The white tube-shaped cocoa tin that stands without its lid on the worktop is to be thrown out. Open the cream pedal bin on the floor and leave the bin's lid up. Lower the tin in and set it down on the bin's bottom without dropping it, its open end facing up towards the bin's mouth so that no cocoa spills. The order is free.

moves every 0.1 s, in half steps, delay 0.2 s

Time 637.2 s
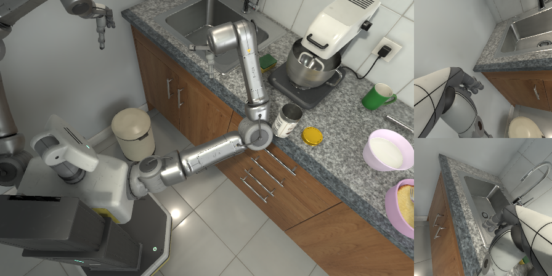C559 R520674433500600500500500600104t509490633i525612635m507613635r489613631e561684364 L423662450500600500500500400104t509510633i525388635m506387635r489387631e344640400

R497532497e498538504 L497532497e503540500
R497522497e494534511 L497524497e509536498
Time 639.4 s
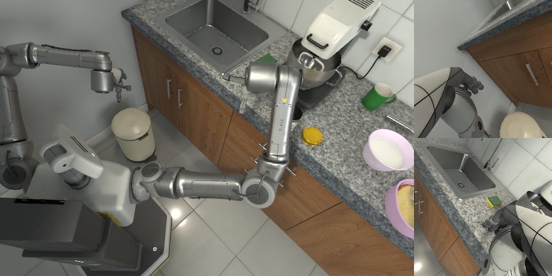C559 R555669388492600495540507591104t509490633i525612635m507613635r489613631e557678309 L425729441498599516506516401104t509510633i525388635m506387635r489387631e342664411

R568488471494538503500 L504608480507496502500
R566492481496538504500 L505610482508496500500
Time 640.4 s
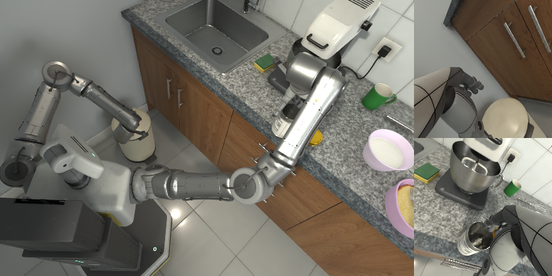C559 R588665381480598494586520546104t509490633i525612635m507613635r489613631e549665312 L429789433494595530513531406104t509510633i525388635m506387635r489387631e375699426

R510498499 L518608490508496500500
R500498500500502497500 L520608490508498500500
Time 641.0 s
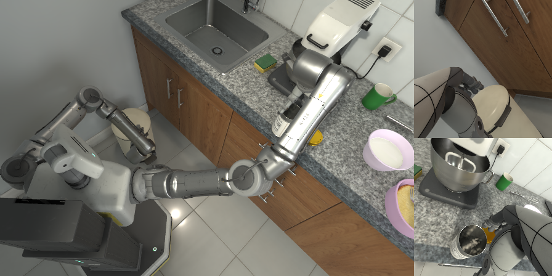C559 R592665382480598495589521540104t509490633i525612635m507613635r489613631e548663314 L436825431491592539517540410104t509510633i525388635m506387635r489387631e392731422

L522610491508496500500e485648457
L522608491508496500500e495634446
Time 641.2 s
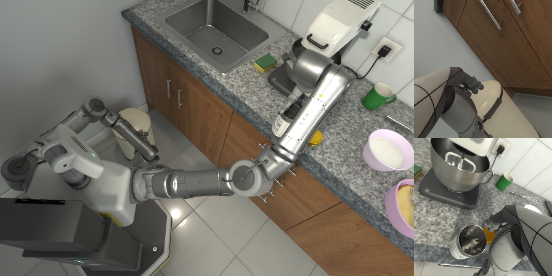C559 R592665382480598495589521540104t509490633i525612635m507613635r489613631e548663314 L439837430490590542518543412104t509510633i525388635m506387635r489387631e391747419

L520602493510498499500e519600440
L519594494508498500500e540568440
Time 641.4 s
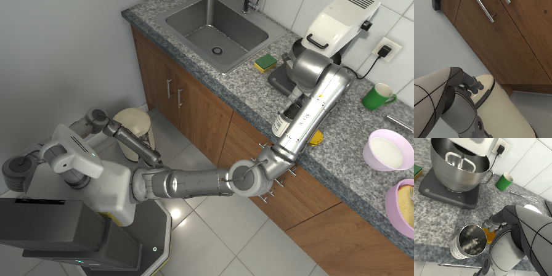C559 R592665382480598495589521540104t509490633i525612635m507613635r489613631e548663314 L442851429489589545520546414104t509510633i525388635m506387635r489387631e391762413

L516570497506498500500e540542451
L510544496e529526466
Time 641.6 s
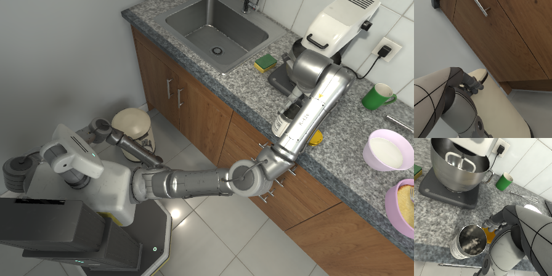C559 R592665382480598495590520540104t509490633i525612635m507613635r489613631e548663314 L443859429488587547520549415104t509510633i525388635m506387635r489387631e395770406

L504520499501500499500
hold
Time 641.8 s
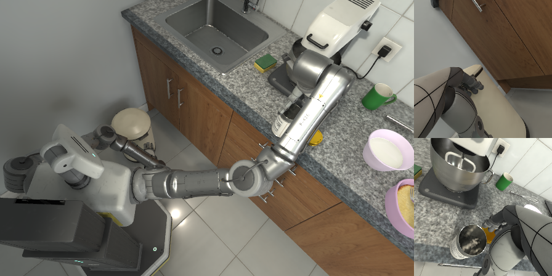C559 R592665382480598495589521540104t509490633i525612635m507613635r489613631e548663314 L445864428488587548520550416104t509510633i525388635m506387635r489387631e399773402

L497498500
hold
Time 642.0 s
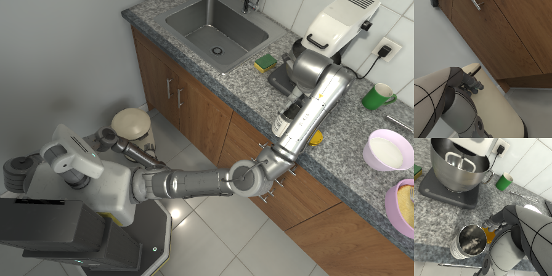C559 R592665382480598495589520540104t509490633i525612635m507613635r489613631e548663314 L445865428488587549521550416104t509510633i525388635m506387635r489387631e399773401

hold
hold
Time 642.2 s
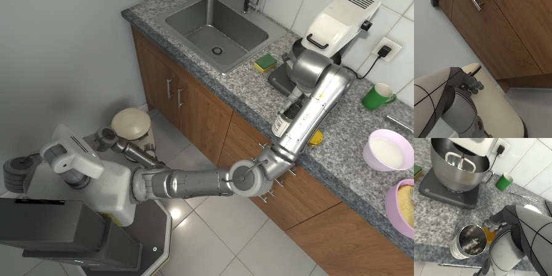C559 R592665382480598495589521540104t509490633i525612635m507613635r489613631e548663314 L445865428488587549521550416104t509510633i525388635m506387635r489387631e399773402

R497496497
R496496496
R496496496
hold
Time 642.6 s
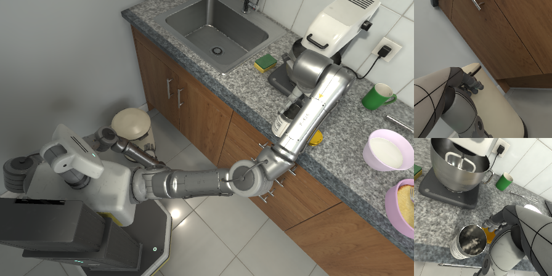C559 R592665382480598495589521540104t509490633i525612635m507613635r489613631e548663314 L445865428488587548521550416104t509510633i525388635m506387635r489387631e399773402

hold
R502504509t500501500i500499500m500498500r500498500 L488502511
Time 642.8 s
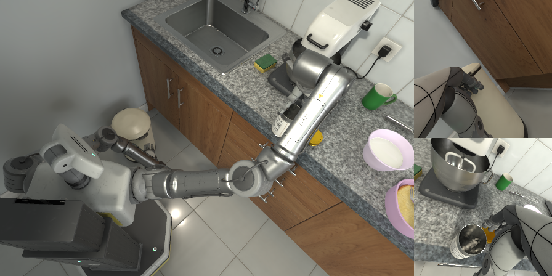C559 R592664381480598495589521540104t509490633i525612635m507613635r489613631e548663314 L445865428488587549521550416104t509510633i525388635m506387635r489387631e399773402

R510512520t501505501i500495501m500495500r500495500 L479506521
R515522529t500508502m500497500 L472510528
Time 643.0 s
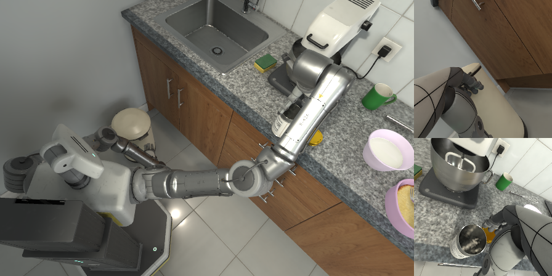C559 R592665382480598495589520540104t509490633i525612635m507612635r489613631e548663315 L444865429488587549521550416104t509510633i525388635m506387635r489387631e398773402

R515532529t500502500i500499500m500499500r500499500 L469506531
R509536519t500502500i500499500m500499500r500499500 L476484524
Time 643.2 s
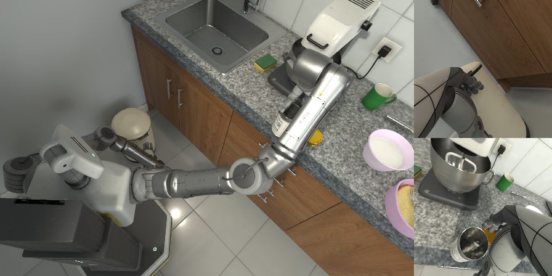C559 R594667386480598495589521540098t509494634i525608636m506609635r489609631e549664317 L441867432488587548521550416104t509510633i525388635m506387635r489387631e396773403

R501536507t500510501i500495501m500496500 L485462513e479474527
R497534500t500499500i500499500m500499500r500499500e505512482 L493446504e479472527
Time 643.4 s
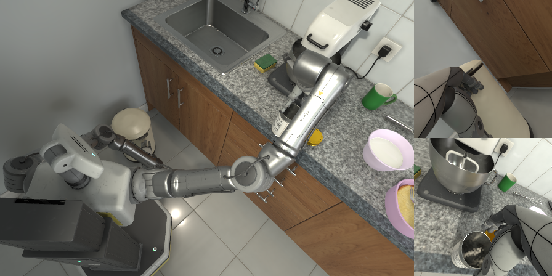C559 R595672388480598494589521540097t510496634i525608636m506609635r489609631e551666317 L438866435488587549521550416104t509510633i525388635m506387635r489387631e394771406

R497534497e501508480 L496438504e479470530
R499530496i500503499m500501500 L491426508e471462534
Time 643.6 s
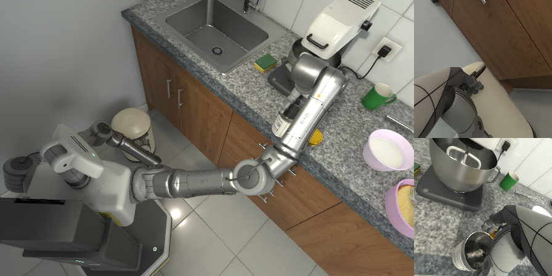C559 R595676389480598495589521540089t510501635i525605636m506607635r489608631e552667315 L438860436488587548520550416104t509510633i525388635m506387635r490389632e391768409

R499526499t500499499i500500499m500498500r500498500 L487416512r499497499e464454538
R497514497t500503500i500496500m500495500r500495500 L482406519e478430541
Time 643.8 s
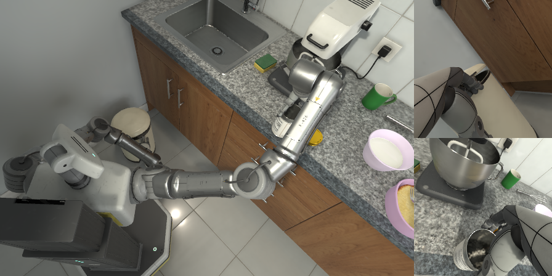C559 R596680388480598495589520540096t509495634i525607636m506608635r489608631e552668313 L437850436488587548520550416104t509510633i525388635m506387635r489389632e388764413

R497502497i500495500m500495500r500495500 L477404523e500398543
Rt501504500i500494500m500495500r500495500 L476404527r498497499e516376536
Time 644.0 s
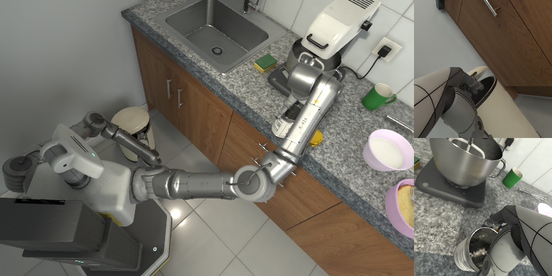C559 R595682388480598495589521540093t510496634i525605635m506605635r489606631e552669312 L435843438488587548520550416104t509510633i525388635m506387635r489388632e385757417

Ri500495500m500495500r500495500 L473404530e521370527
Rt500503500i500495500m500499500r500495500 L467406532e506376522
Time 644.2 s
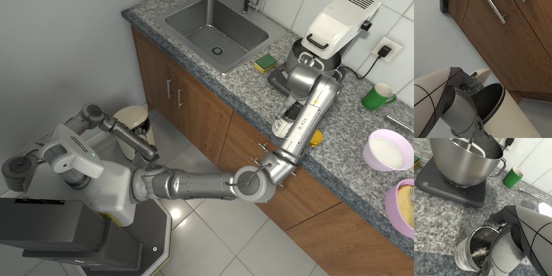C559 R595681388480598495589521540088t510499634i525602635m506603635r489603631e552669312 L433833441489587549520550416104t509510633i525388635m506387635r489387631e387744421

Rt501503500i500495500m500501500r500495500 L461412537e480394520
Rt501503500i500495500r500495500 L456416544r500498500e459412518
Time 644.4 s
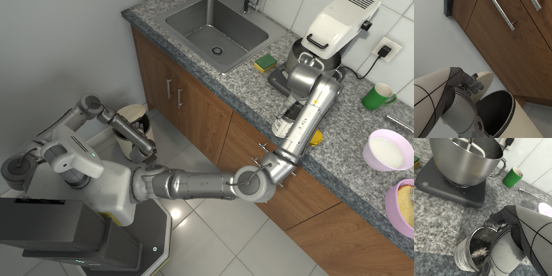C559 R596682388480598495589521540083t510501634i525598635m506601635r489599631e552669312 L428821445489587549520550416104t509510633i525388635m506387635r488386631e387731424

Rt501503500i500500501r500495500 L452422548
Rt501503500i500501500r500495500 L448428552
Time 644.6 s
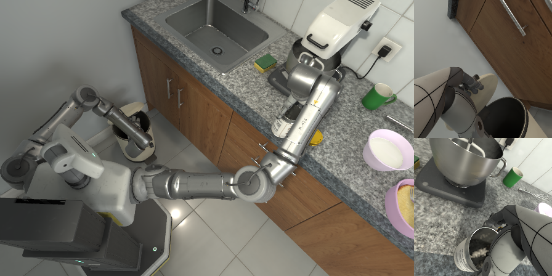C559 R595681388480598495589521540081t511503634i525597635m506602635r489596631e552669312 L425814449489587548520550416104t509510633i525388635m506387635r488386631e383721426

Rt501503500r500495500 L446436554r501499499e463414501
Rt501503500i500502500r499500500 L443446556e465420497
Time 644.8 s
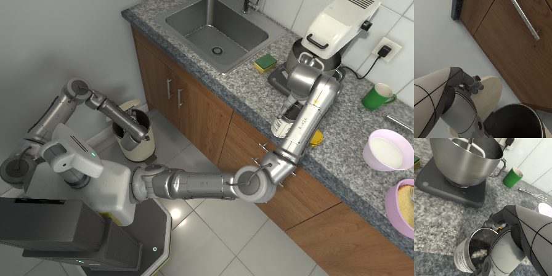C559 R595681388480598495589521540080t511504634i525597636m506603635r489594631e552669312 L420807455489587548521550416104t509510633i525388635m506387635r488386631e377712427

Rt501504500i500502500r500501500 L443452559r500500499
Ri500496500m500498500r500502500 L440462559
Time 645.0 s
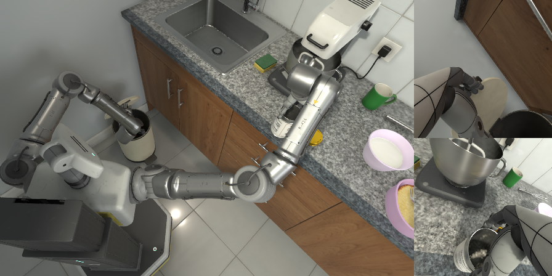C559 R596681388480598495589521540079t511505634i525598635m506603635r489592631e552669312 L414801461488587549520550416104t509510633i525388635m506387635r489386631e373703427

Rt500514500i499489500m500495500 L440468559
Rt501523498i499485500m500492500r500499500 L446474554r500499500
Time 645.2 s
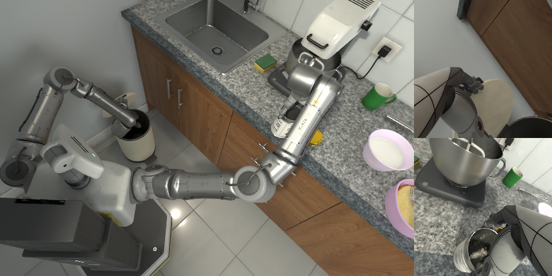C559 R595681388480598495590520540076t511507634i525597635m506602635r488594631e552669312 L406796469488587548521550416104t509510633i525388635m506387635r489387631e366698427

Rt501525498i499486500r500498500 L450478550
Rt501526496i499483499m500492499r500496500 L460486539r500499501
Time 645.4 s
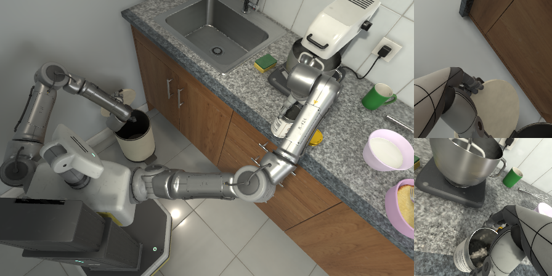C559 R595681388480598495590520540072t512510634i525596636m506599635r488594631e552669312 L400794475488587548521550416104t509510633i525388635m506387635r489387631e360695426

Rt501526497i499482499m500491500 L470492529
Rt501526497 L476496524
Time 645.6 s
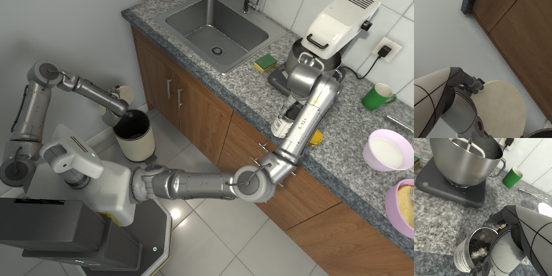C559 R595681388480598495590520540071t512510634i525596635m506599635r488594631e552669312 L397793478488587548520550416104t509510633i525388635m506387635r489386631e356693426

Rt501526497r500496500 L478496520r500501500
Rt501527496 L484496512
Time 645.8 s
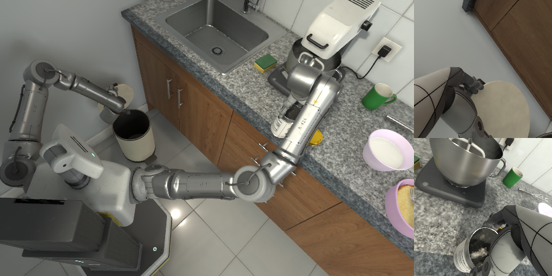C559 R595681388480598495590520540071t512510634i525595635m506598636r488593631e552669312 L394792481488587548520550416104t509510633i525388635m506387635r489386632e354693426

Rt501527496 L494494503
R499490499t501527496 L515488484
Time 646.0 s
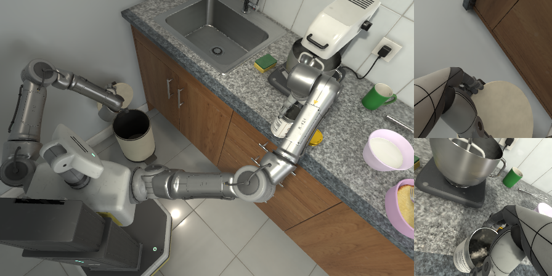C559 R595681388480598495590520540071t512510634i525595635m506598636r488593631e552669312 L393792483488587548521550416104t509510633i525388635m506387635r489387632e353693426

R499480499t501527497 L533478465
R497468497t501526497m500492499 L547464453493504498500
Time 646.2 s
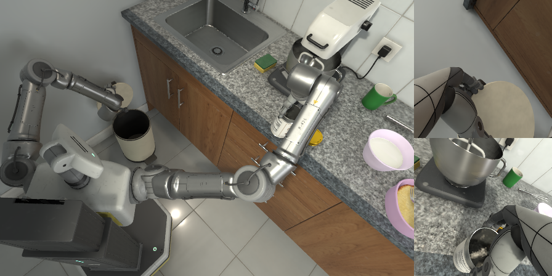C559 R596680389480598495589521540071t512510634i525595635m507599636r488593631e552669312 L395791480488587548521550416104t509510633i525388635m506387635r489387632e353692425

R496460496t501526497 L549452453485508498500
R495460497t501526497 L544444466475512499500
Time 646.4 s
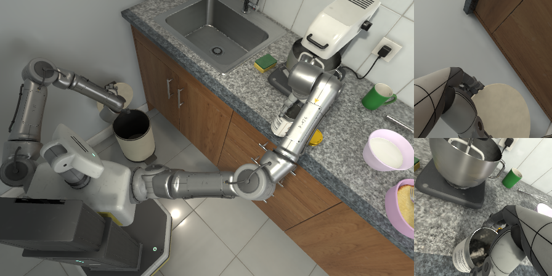C559 R596677389480598495589521540071t512510634i526595635m507599636r488593631e552668314 L400787475490588546519547414104t509510633i525388635m506387635r489387632e356689425

R496470498t501526497 L535442479468514497500e460448479
Rt501526497 L531442486465516494500e446456479
